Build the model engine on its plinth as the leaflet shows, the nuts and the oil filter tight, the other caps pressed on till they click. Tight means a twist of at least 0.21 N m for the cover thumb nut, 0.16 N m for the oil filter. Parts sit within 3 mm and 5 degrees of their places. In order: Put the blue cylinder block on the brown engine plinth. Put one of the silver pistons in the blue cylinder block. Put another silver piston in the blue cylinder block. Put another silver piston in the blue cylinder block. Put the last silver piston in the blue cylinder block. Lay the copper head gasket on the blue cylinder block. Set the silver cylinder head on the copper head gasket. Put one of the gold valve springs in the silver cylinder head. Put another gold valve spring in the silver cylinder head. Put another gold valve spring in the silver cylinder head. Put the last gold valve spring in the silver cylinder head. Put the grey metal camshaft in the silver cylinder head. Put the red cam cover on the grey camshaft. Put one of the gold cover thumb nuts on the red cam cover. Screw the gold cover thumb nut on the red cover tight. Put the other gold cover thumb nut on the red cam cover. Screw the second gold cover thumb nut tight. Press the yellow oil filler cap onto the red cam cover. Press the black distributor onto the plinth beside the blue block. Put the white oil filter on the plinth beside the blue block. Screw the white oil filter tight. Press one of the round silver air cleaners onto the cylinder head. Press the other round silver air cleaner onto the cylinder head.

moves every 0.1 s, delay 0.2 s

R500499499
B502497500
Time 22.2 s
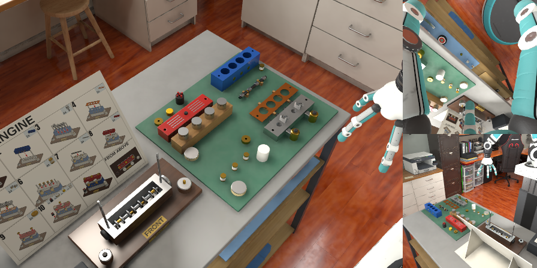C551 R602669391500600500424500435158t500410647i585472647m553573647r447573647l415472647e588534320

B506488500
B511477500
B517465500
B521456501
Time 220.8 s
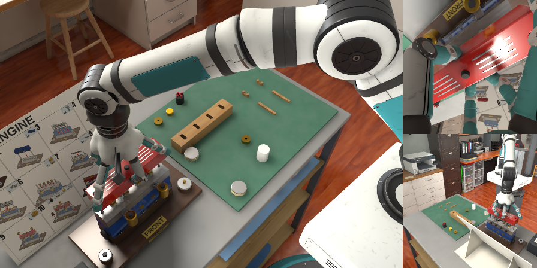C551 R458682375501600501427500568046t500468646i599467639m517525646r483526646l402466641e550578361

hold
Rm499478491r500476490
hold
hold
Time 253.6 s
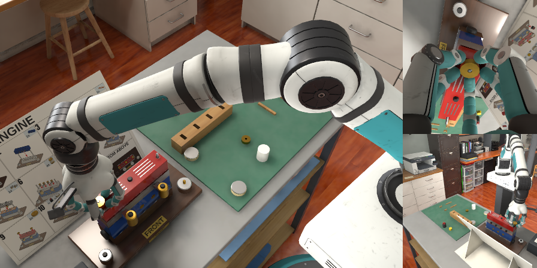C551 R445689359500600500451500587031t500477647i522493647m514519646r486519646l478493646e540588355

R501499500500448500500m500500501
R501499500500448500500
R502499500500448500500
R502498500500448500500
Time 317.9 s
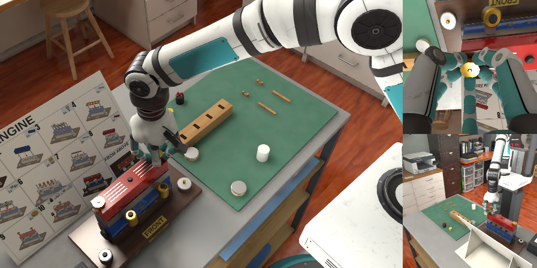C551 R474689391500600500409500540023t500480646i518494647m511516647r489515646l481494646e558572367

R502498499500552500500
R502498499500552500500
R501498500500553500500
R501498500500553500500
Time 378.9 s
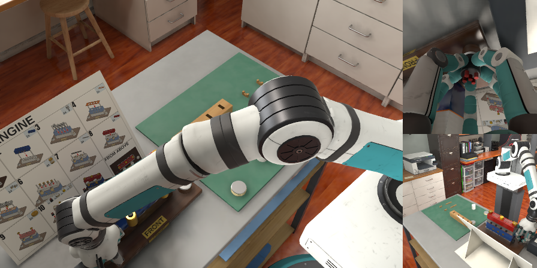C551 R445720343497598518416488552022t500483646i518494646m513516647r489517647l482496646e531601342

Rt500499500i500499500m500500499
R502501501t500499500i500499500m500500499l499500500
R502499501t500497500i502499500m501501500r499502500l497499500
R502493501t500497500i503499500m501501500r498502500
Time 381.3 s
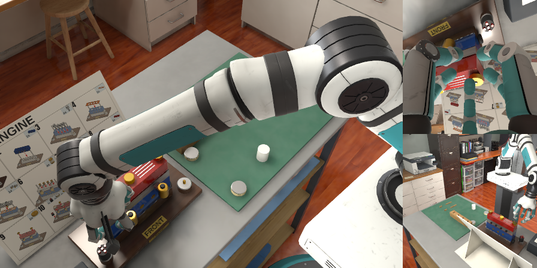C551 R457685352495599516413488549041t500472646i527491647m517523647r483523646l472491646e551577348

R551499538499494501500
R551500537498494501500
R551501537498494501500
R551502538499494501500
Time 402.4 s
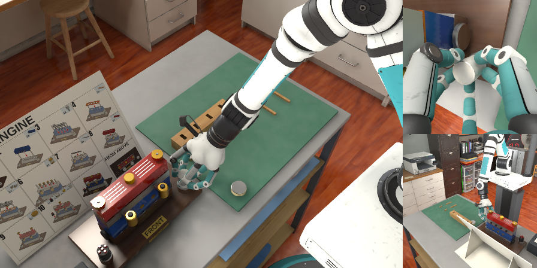C551 R491718394449584483584545469034t500475647i521494646m516520646r484519646l475493648e562574381

R501499499473544491500
R501499499473544491500t500502500i498502499m497499499r501498500l506499498
R501499500472544492500t500500501i499501500m500499500r500499500l502500500
R501499499475540493500t500498500i500501500m502500500r500500499l501500500
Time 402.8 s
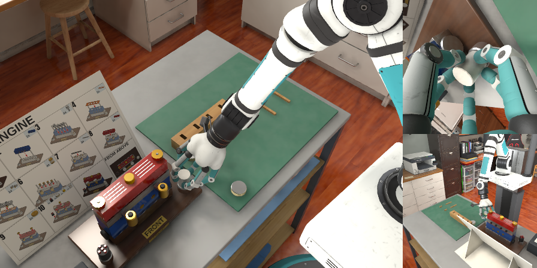C551 R491718394449584483539505408033t500477646i522492646m514520646r484520647l473493648e562574380

R500500499493511498500t500498500m502501500r499499499l500500499
R500499500513477505500t500498500i500502499m502502500r499499499l499500499
R501499500524459509500t500498500i500501499m502502500
R501499500527456510500t500498500i500499499m502502500r499501499l498500500
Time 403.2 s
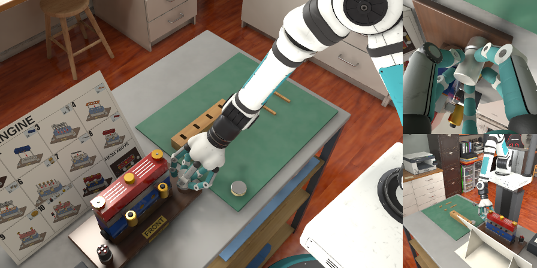C551 R491718394449584483538504408036t500475646i525494647m517521646r483521647l472492648e562574381

R501499500527456510500m501501500
R501499500527456509500m499499500r499501500
R501499500527456509500
R501499500527456510500t500499500i502499500m499500500r500501500l500499499
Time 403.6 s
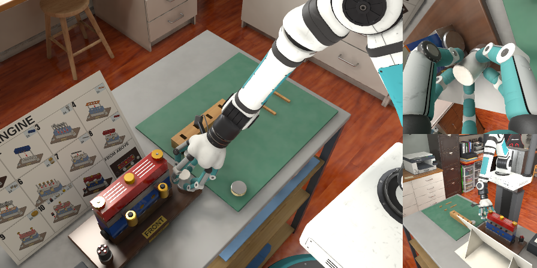C551 R491718394449584483582541460039t500473646i525492646m517522646r483521646l471492648e562574381

R502499500527456510500
R502499500527457509500
R502499500527457509500m500500501
R502499499527456509500
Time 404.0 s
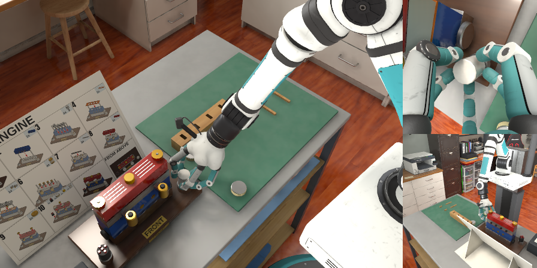C551 R491718394449584483580554525040t500471647i526492646m517522646r483522646l471492647e562574381

R502499500526456509500
R501499500526456509500t500501500
R501499500527456510500
R501499500527457510500
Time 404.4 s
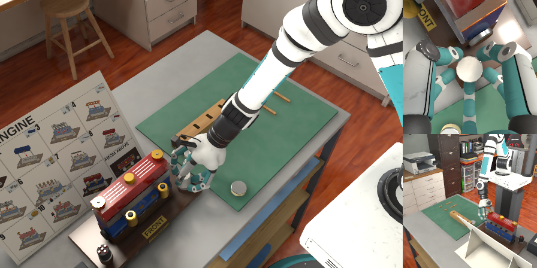C551 R491718394449584482535539585040t500472646i527492646m517522647r483522646l471492647e562574381

R502499500527457509500i500500501
R502499500527456509500
R501499499527456509500i499500500
R501499500527456509500
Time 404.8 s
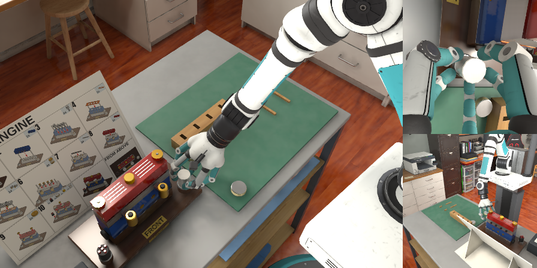C551 R491718394449584483470501595040t500472646i528491647m517522647r483522646l471492647e562574381

R501499500527456509500l501500500
R501499500526456510500
R502499500526457510500
R502499500527457509500
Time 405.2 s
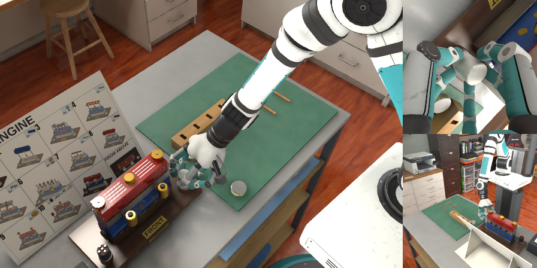C551 R491718394448584482419459542040t500472646i527492647m517523647r483522646l472492647e562574381

R502499500527456509500r500501500l502500499
R501499500527456509500t500504500i496501499r502498500l505501499
R501499500527457510500t500500501i495501500r504495501l506501500
R501499500523463508500t500499500i495501500r506493501l505501500
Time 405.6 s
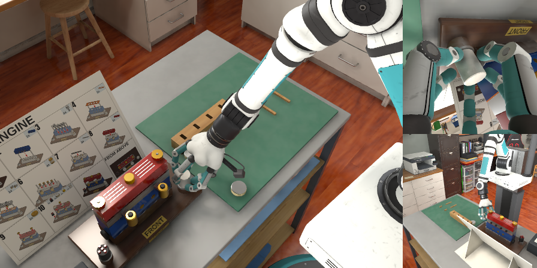C551 R491718394449584482423446467038t500474647i525492646m517523647r483522646l475492647e562574381

R501499500513480504500i495501500m499500500r500501500l505501500
Rt500503499i498500499m498499499r504497498l502501499
R502499499t500506499i494501497m496496498r506495496l504502498
hold
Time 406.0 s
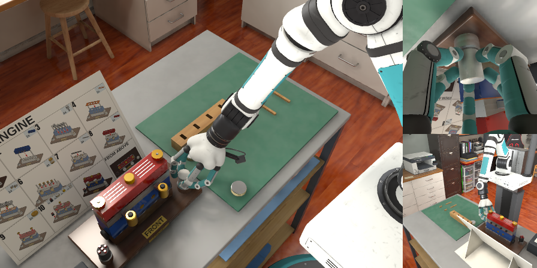C551 R491718394449584483437450441037t500473647i524493647m516522646r483520648l478493647e562574381

R501499500496506499500
R501499500485523496500t500503498l504501498
R501498499477538493500r505494497
R501498499473543491500i495502498
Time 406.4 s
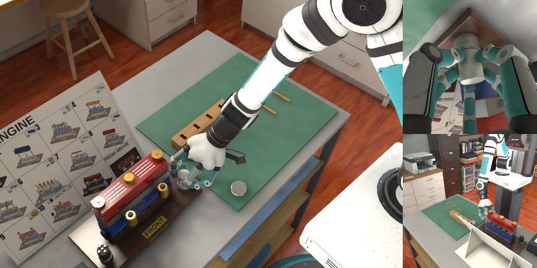C551 R491718394449584483424446464036t500474647i523492647m516521646r485521647l479494646e562574381

R501499499473543491500
R502500500473544491500i497503499m495498498r501494498l504498499
R501499500473544491500
R501499500472544492500i497504498m493498497l504497499
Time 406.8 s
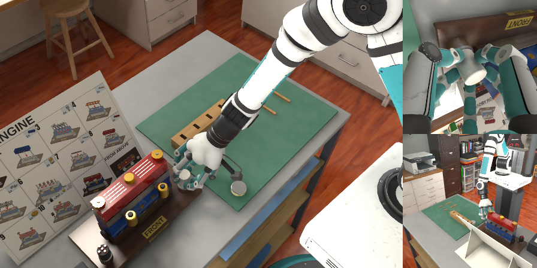C551 R491718394449584483416455529035t500474646i523492647m518521647r486519647l478495646e562574380

R501500499472544492500i496504497m493497497r501497499l505497499
R501500499472544491500m495496497r501499499
R500499499472544491500m496495498
R500499499473544492500t500501500r501499500
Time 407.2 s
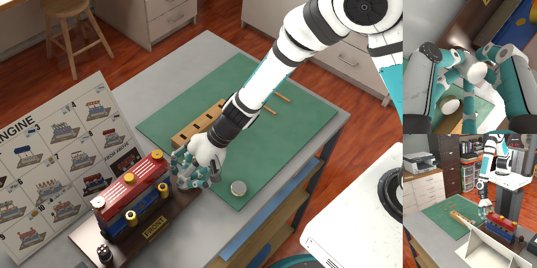C551 R491718394449584483460494591032t500476645i526491648m514522646r486517646l477493646e562574381

R501499500473544492500i493505497m499497499
R501499500473543492500
R500499500472543492500m500498500r501496499l507501498
R500499500472544492500m500499500l505502498
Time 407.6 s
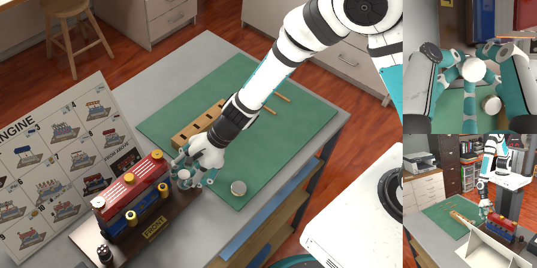C551 R491718394449584483516529594032t500475646i526490648m513520645r486520647l478491646e562574380

R500499500473544492500t500503499r501493498l504502498
R500499500473544491500i493503497
R500499500472544491500
R501499500472544492500
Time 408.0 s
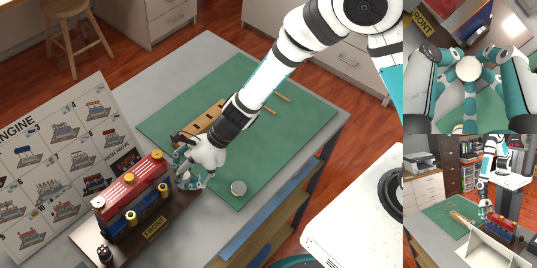C551 R491718394449584483571552547035t500473647i524495647m514520645r485520647l479492646e562574380

R501499501473544492500t500505498i496500499m499499500
R501499500473544491500
R501499500473544491500r502497499l506499498
R501499500473544492500m496498499
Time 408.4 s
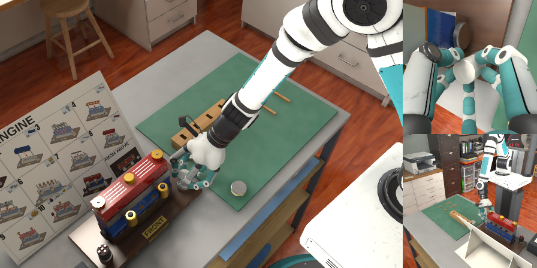C551 R491718394449584483585546472034t500474647i522494646m516520646r484518647l476493647e562574381

R501499500473544492500m495498498r502497498
R501499500472544491500t500502499i498501499m496499499r502497499l506499498
R501499500472544491500t500499500i499501500m500499500r500499500l503500499
R501499500473543492500i500502500m502500501r499500500l501500500
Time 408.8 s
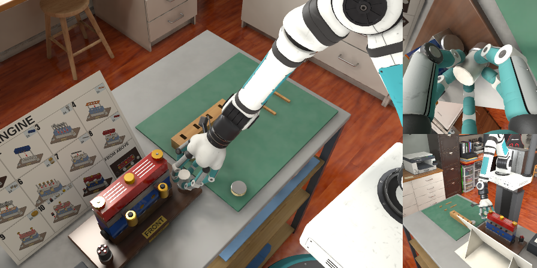C551 R491718394449584483542507409033t500476646i523491646m514520646r485519648l474493648e562574381

R501499499489518497500t500498501i500502500m502501500l500500499
R501499499510482504500t500498500i500502499m502501500r499499499
R501499500523462508500t500498500i500502499m502502500l499500499
R501499500526457509500t500497500i501500499m502502500r499501499l498500499
